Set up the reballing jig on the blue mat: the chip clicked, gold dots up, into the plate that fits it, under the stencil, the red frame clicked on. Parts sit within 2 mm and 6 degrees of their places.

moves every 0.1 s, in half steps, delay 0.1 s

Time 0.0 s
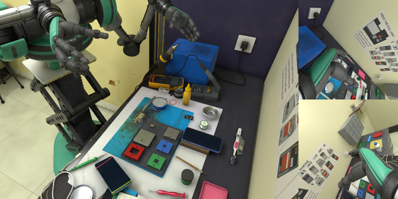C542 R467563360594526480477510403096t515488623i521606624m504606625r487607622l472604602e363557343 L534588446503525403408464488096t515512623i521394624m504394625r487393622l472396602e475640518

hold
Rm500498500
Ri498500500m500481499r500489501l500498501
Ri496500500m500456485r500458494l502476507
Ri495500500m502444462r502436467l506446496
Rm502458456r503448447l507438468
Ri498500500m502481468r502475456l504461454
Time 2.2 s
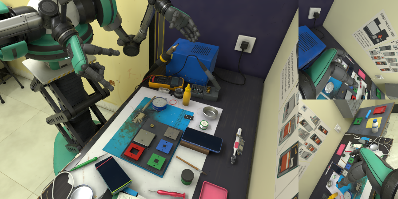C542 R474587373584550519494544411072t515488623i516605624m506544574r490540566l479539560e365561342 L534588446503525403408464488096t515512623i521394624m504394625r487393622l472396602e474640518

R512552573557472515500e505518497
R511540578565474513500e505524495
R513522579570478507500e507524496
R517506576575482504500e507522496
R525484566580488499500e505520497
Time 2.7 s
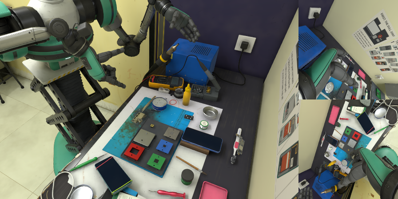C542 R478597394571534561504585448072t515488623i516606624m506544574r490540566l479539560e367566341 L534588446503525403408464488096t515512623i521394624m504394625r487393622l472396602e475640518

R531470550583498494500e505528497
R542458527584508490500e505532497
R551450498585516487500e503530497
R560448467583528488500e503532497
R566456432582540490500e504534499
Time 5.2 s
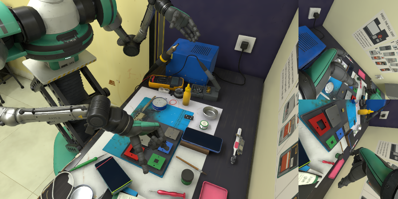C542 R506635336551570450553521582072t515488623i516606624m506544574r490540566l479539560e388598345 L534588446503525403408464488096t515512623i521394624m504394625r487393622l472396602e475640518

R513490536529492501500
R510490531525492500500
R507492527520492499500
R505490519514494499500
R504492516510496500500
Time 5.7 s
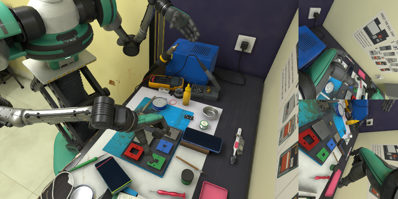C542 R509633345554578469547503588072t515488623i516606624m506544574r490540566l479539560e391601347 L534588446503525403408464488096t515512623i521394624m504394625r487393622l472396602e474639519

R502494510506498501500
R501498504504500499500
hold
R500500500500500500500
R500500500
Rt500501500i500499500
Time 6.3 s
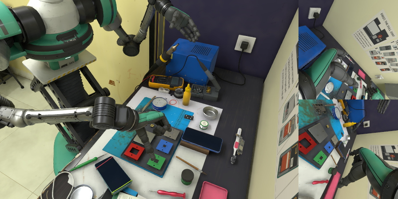C542 R509632346555579472546500589072t515488623i516606624m506544574r490540566l479539560e392601347 L534588446503525403408464488096t515512623i521394624m504394625r487393622l472396602e474639518

R500504500t500507502i500493502
R500508500t500511501i500489501
R498518500t500514501i499486499
R498526500t500511497i500488494
R500534500t500510492i500488487
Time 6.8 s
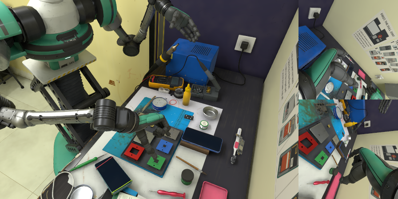C542 R509635346554579472546500589052t515501625i515591624m506544574r490540566l479539560e392602348 L534588446503525403408464488096t515512623i521394624m504394625r487393622l472396602e474639518

R500536500t500511485i501489484
R500540500t501513491i500495500r500500499
R500538500t499500498i499501499r500500499
R500536500t500502494i500499496r501500500
R500534500t500506496i501492495m500500499r500500499l500500499
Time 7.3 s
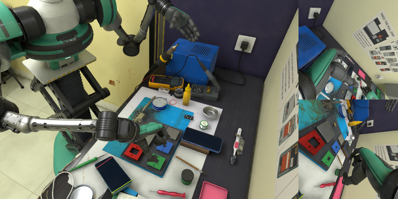C542 R509645346554579472546500589033t515514614i515580614m506544574r490540566l479539560e392606349 L534588446503525403408464488096t515512623i521394624m504394625r487393622l472396602e474639518

R500526500t500498499i500501499m501500500r500500501l501500500
R499516502t500499500i500501500m500500501
R498506500t500505500i501495497m500500499r500500499l500500499
Rt500501497i500500498m499500500r500501500l500499500
Rt500505499i500496499m500500498r500500498l500500499
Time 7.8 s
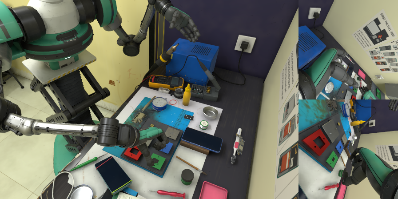C542 R509650346555579471546500589026t515518610i516575609m506544574r490540566l479539559e392608350 L534588446503525403408464488096t515512623i521394624m504394625r487393622l472396602e474639518

Rt500497497i499504499m500500501r500500501l500500501
Ri500503499
hold
hold
Rt500499500
hold
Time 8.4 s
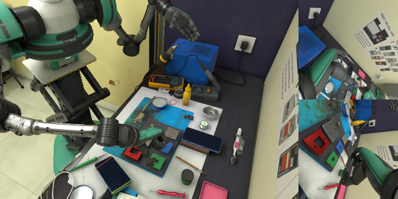C542 R509650346555579471546500589031t516516607i516579608m506544574r490540566l478539560e392608350 L534588446503525403408464488096t515512623i521394624m504394625r487393622l472396602e474639518

hold
R500506502
R499516506
R495534512500498500500
R491548515e495516505
R492558516500498500500e496518507
R493556514500498500500
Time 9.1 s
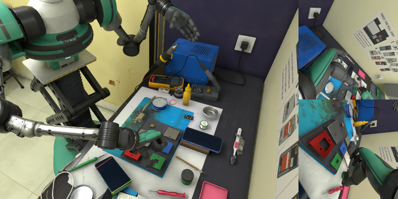C542 R509656348555579472545500589031t516516607i516579608m506544574r490540566l478539560e391611351 L534588446503525403408464488096t515512623i521394624m504394625r487393622l472396602e474640518

R496544509
R499524502
R500510502
hold
hold
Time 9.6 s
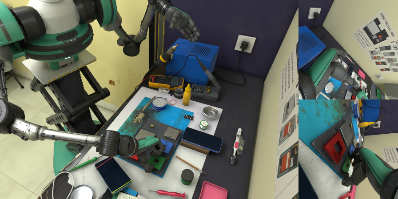C542 R508666350555579473545500589031t516516607i516579608m506544574r490540566l478539560e391614353 L534588446503525403408464488096t515512623i521394624m504394625r487393622l472396602e475640518

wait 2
Rt501505499i501494500
Rt501511499i501489500
Rt501512500i501488500
Rt500501500i500498499r500500499
Rt500503498i501496497m500500497r500500497l501500498
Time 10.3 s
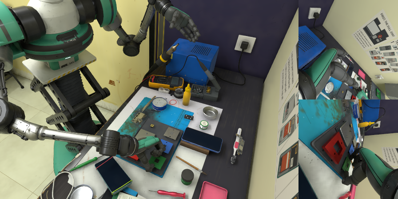C542 R508666350555579473545500589026t516518608i516576610m506544574r490540566l478539560e391614353 L534588446503525403407464488096t515512623i521394624m504394625r487393622l472396602e475640518

Ri501495496
R500496500t501506498i501494498m500500497r500500497l501500497
R500488500m500500497r500500497l501500497
R496478507m500500497r500500497
R489470521
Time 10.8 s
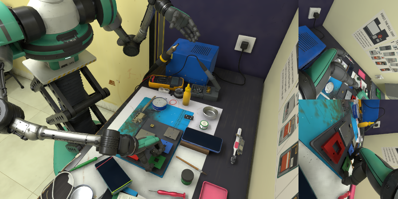C542 R508664350555579472545500589027t517518607i516576608m506544570r490540562l479539556e391614353 L534588446503525403408464488096t515512623i521394624m504394625r487393622l472396602e475640518

R481474540m500500497r500500497l500500498
R475486556
R471498567t499505498m500500497r500501497l500500498
R470500569
R469498565t499505499m500501497l500501499e473498492
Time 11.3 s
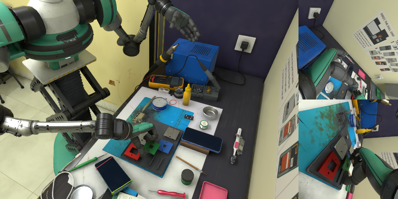C542 R502660363555579472545500589027t517518607i516576608m506544566r491540558l479539553e384613351 L534588446503525403407464488096t515512623i521394624m504394625r487393622l472396602e475640518

R470500563
R477500549r499501499l500501499
R485506531
R493504514
hold
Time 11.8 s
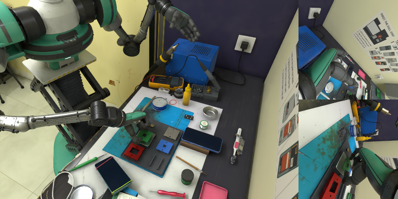C542 R496661375555579472545500589028t516518607i516576608m506545564r490541557l478541552e379614350 L534588446503525403408464488096t515512623i521394624m504394625r487393622l472396602e475640518

R500500502
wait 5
R500502500
R500504500
R499506502502498501500
R499508502
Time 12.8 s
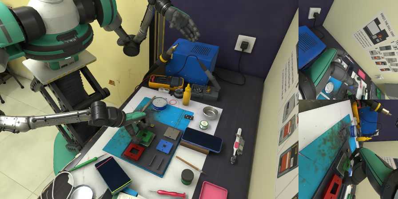C542 R496662375555579472545500589028t516518607i516576608m506545564r490541557l478541552e379614350 L534588446503525403408464488096t515512623i521394624m504394625r487393622l472396602e475640518

R500510500500500500500
R500510500
R500506500
R500504500
hold
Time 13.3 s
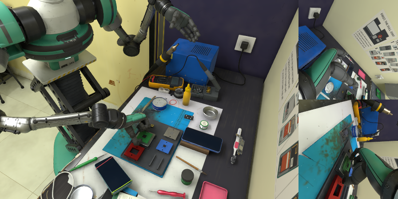C542 R496664376555579473544500590028t516518607i516576608m506545564r490541557l478541552e379615351 L534588446503525403408464488096t515512623i521394624m504394625r487393622l472396602e475640518

R500502500
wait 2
Rt501504499i501495499r500501500l500501500
Rt500501500i500498500
Rt500499500i500501500r500499500l500499500
Ri500502500r500499500l500499500
Rt499498501i500503500
Rt500498501
Rt499498501
hold
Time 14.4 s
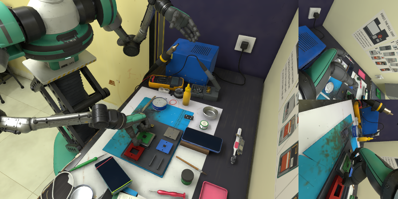C542 R496664376555579473544500590032t514515608i516578608m506545564r490541557l478540552e379615351 L534588446503525403408464488096t515512623i521394624m504394625r487393622l472396602e475640518

Rt500499500
R500498500
R500494500
R500486500502506501500t501500500m500500501
R500478500503514505500m500499505r500500503l501500502
R504478507507530513500t501501499i500500499m500500506l501499505
R510482514513546519500m500500506r500501505
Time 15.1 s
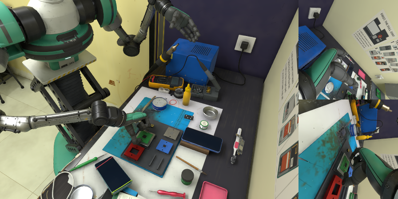C542 R496662375550581471550499586032t515515608i516579608m506544566r490541558l478540553e379614351 L534588446503525403408464488096t515512623i521394624m504394625r487393622l472396602e475640518

R514488521518556522500m500500506r500499505
R514492523522560521500r500499505l500500502
R514498523525562518500l500500502
R514498521527564516500m500500501r500500502
R514500523528562514500
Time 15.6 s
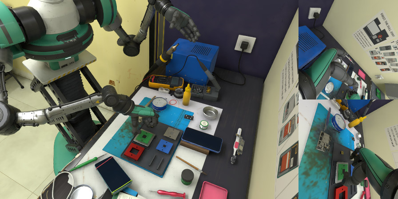C542 R498660381518594470586499551031t516516607i516579607m506544574r490540565l478539558e388618355 L534588446503525403408464488096t515512623i521394624m504394625r487393622l472396602e475640518

R514500523527562510500l501500501
R512500524529562507500
R512500524530562505500e522520532
R512500524531562501500e518522531
R512502524530562497500
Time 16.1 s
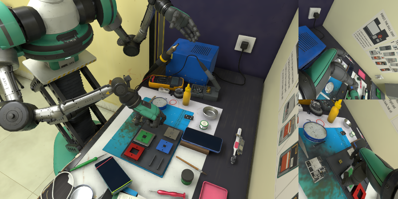C542 R501660387500600492600500497031t516516607i516579607m506544574r490540566l479539559e396625364 L534588446503525403408464488096t515512623i521394624m504394625r487393622l472396602e475640518

R509506520527558493500
R506510515525552492500
R502512508519538493500
R501508504511524495500
R500504500
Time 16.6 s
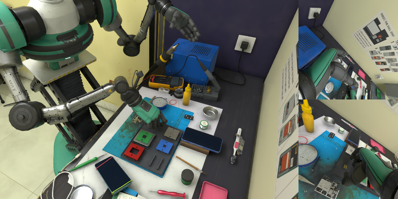C542 R503662392506599513589500454031t516516607i516579607m506544574r490540566l479539559e397632372 L534588446503525403408464488096t515512623i521394624m504394625r487393622l472396602e475640518

hold
hold
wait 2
Rt501505499i501494500
R500502500t501511499i501489500
R500506500t501512499i501488500
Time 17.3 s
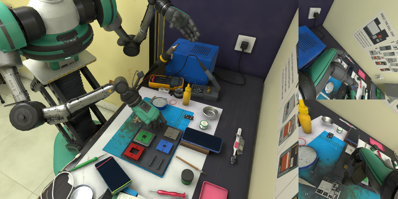C542 R503663392507599514588500452027t516518607i516576608m506544574r490540566l479539559e397633373 L534588446503525403408464488096t515512623i521394624m504394625r487393622l472396602e475640518

R498508500500502500500t501509500i501490500
R498508500t501505500i501495500
R500510502i500496500
R500512502t500497500i500499500
R500510502t499497499i500496499m500500499r500500499l500500499
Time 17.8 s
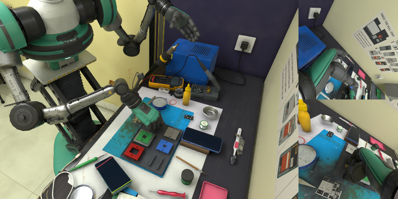C542 R503665392507599514587500451009t518530606i518564608m506544574r490540566l479539559e396633373 L534588446503525403408464488096t515512623i521394624m504394625r487393622l472396602e475640518

R500508500t500499500i500499500m500500501r500500501l500500501
R500508500t500499500m500500501r500500501l500500501
R500506500t500503500i500498499m500500499r500500499l500500499
R500504500t500503500i500501500m500500501r500500499l500500499
Rt500502499i500498499m500500499
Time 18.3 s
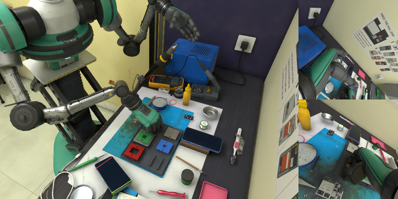C542 R503667392507599514587500451009t517528606i518562607m506544573r490540566l479539559e396634374 L534588446503525403408464488096t515512623i521394624m504394625r487393622l472396602e475640518

Rt500501501i500501501m500500501r500500501l500500501
Rt500501501
Rt500501501
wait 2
Rt500505500i500495500
hold
Ri500495500
R500500500500502500500i501494500
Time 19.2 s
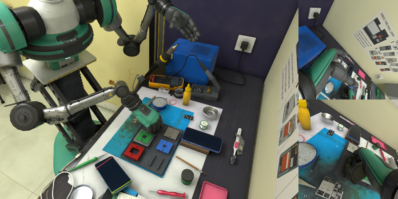C542 R503668392507599514587500451003t517534607i518560608m506543574r490540566l478539560e396634374 L534588446503525403408464488096t515512623i521394624m504394625r487393622l472396602e475640518

Rt500499499i500498499r500500499
Rt501501498i501497498m500500497r500500497l501500497
hold
Rt501504498i501497499m500500497r500500497
R498496500i500497499m500500497r500500497l500500498
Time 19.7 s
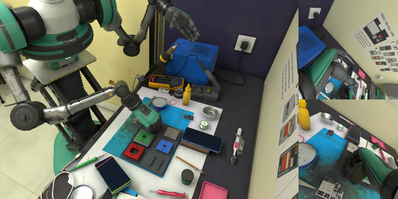C542 R503668392508599514587500451002t518534606i519557608m506543572r490540564l479539558e396634374 L534588446503525403408464488096t515512623i521394624m504394625r487393622l472396602e475640518

R498488500m500500497r500500497l500500498
R496478493t500503499m500500497l500501498
R493470479m500500497r500501498l500501498
R485474463
R475486449500498500500e471486468
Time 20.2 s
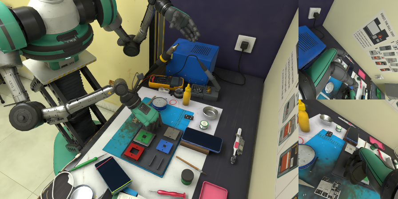C542 R503664391508599514587500450001t518534606i518557608m506544567r490540560l479540555e396633373 L534588446503525403408464488096t515512623i521394624m504394625r487393622l472396602e475640518

R471496441
R473500441500498500500
R478504454
R489508474
R496510493
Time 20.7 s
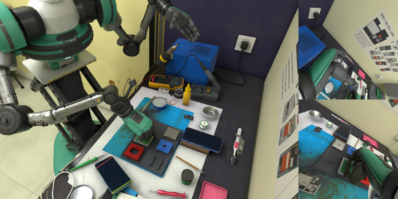C542 R496662377508599514587500452001t518534606i518557608m506544566r490541560l478540554e387631366 L534588446503525403408464488096t515512623i521394624m504394625r487393622l472396602e475640518

R500506498
hold
hold
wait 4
R500500500500498500500
R500502502
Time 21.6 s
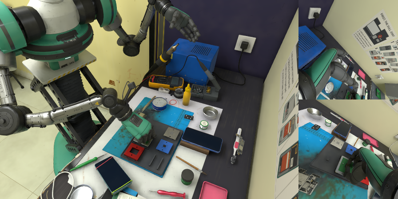C542 R496664376508599514587500452001t518534606i518557608m506544566r490541560l478540554e387631366 L534588446503525403408464488096t515512623i521394624m504394625r487393622l472396602e475640518

R500502502500496500500
R500502502500494500500
R500502500
R500502500500496500500
hold
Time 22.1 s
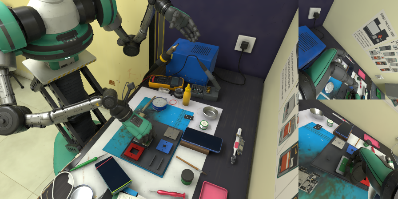C542 R496664376507599514589500455001t518534606i518557608m506544566r490541560l478540554e387631366 L534588446503525403408464488096t515512623i521394624m504394625r487393622l472396602e475640518

hold
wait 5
R498500499500502500500
hold
hold
hold
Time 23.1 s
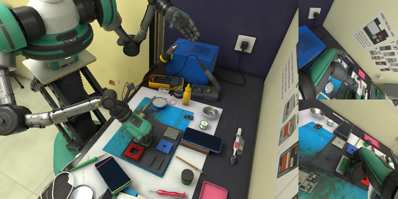C542 R496665376507599514589500455001t518534606i518557608m506544566r490541560l478540554e386631366 L534588446503525403408464488096t515512623i521394624m504394625r487393622l472396602e475640518

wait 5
Rt500501499i501498499
Rt500501500i500499500
Rt500499500i500501500
Rt500498500i499502500
Rt500497500i499503500
Rt500498500i500503500
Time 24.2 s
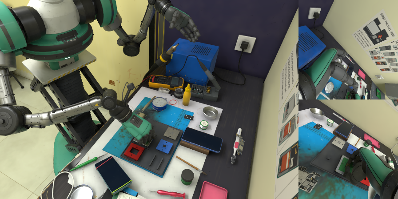C542 R496665376507599514589500455003t518533606i518558608m506543566r490541560l478540554e386631366 L534588446503525403408464488096t515512623i521394624m504394625r487393622l472396602e475640518

Ri500502500
Rt500501500i500502500m500500502r500500501l500500501
Rm500500505r500500502l500500502
Rm500500506
R500496500m500500505r500500502l500500502
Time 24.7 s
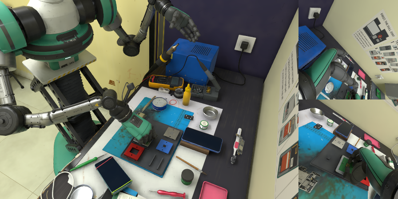C542 R496665376507599514589500455005t518532606i518562608m506543569r490541561l478540555e386631366 L534588446503525403408464488096t515512623i521394624m504394625r487393622l472396602e475640518

R500492500r500500502
R500490500m500500502l500500502
Rr500500502
Rr500500502l500500502
R500500500r500500502
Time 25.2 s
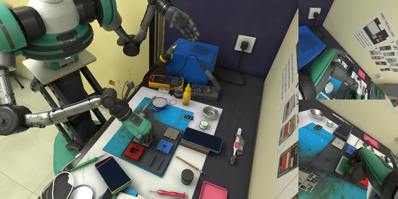C542 R496663376507599514589500455005t518532606i518562608m506543574r490541564l478540558e386630365 L534588446503525403408464488096t515512623i521394624m504394625r487393622l472396602e475640518

Rr500500502
Rl501499501
hold
hold
Rt500505500i501494500
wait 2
Ri500494499
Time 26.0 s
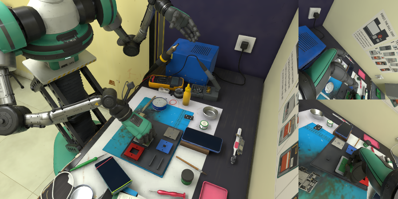C542 R496664376507599514589500455000t518536606i519557608m506543574r490541566l479539559e386630365 L534588446503525403408464488096t515512623i521394624m504394625r487393622l472396602e475640518

Ri500495499
Rt499501500
Rt499502500i500498500
Rt500504500
R500500500t500505500
R500502500t500500499i500499499
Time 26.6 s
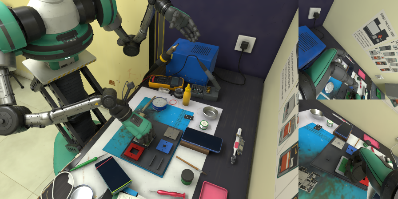C542 R496664376507599514589500455000t517539607i519552608m506543574r490541566l479539559e386630365 L534588446503525403408464488096t515512623i521394624m504394625r487393622l472396602e475640518

R500502498t501502498i501496498m500500499r500500498l500500499
R500504498t501502498m500500497r500500497l500500497
Rt501503498i501496498
R500504500t500502499m500500497r500500497
Ri500498499m500500497l500501498
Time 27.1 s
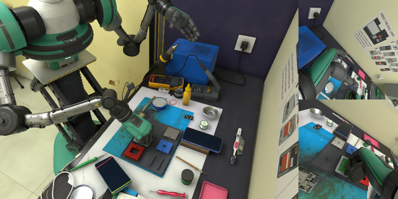C542 R496664376507599514589500455000t518540606i520551608m506543571r490541563l479539557e386630366 L534588446503525403408464488096t515512623i521394624m504394625r487393622l472396602e475640518

R499502502r499501498
R498502500t500503499i500497499
R500504500m500501498r500501498l500500499
R500504500i500498499
R500504500m500500499r500500499
